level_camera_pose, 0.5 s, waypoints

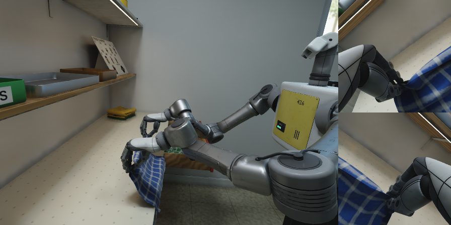R -97 370 889, -35 94 1, -93 -35 4, 0, tips 16 36 134, 25 51 135, 7 53 136, -12 52 131. L -114 371 600, -36 93 1, 93 36 -3, 0, tips 16 -38 134, 25 -54 136, 6 -54 136, -12 -52 132. Base. Camera 1313, 2 26 97, 100 -7 0
R476593472465594501407465504000t500500500i500500500m500500500r500500500 L471593400464593501593536497000t500500500i500500500m500500500r500500500 B500500500

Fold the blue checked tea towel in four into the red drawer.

R485584472457590502410457504000t501512496i498494497m499494497 L482584400457590502590543497000t501488496i498508497m500505498
